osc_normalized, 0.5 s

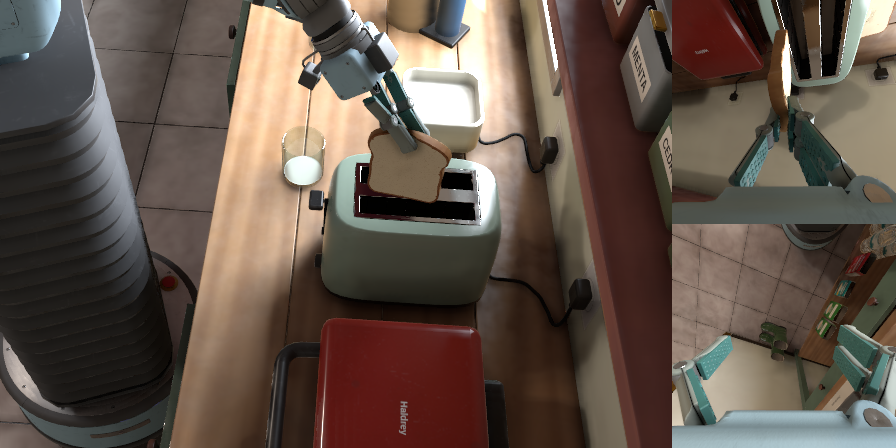R 552 -212 222, 0 0 -100, 0 100 0, 120. L 412 529 347, 46 46 -76, -78 62 -10, 7. Camera 1008 210 1059, -55 21 -81, 30 95 4

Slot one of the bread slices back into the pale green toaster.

[0.000, 0.000, 0.000, 0.000, 0.000, 0.000, -1.00, -0.038, 0.163, -0.125, -0.136, 0.014, 0.285, 0.86]
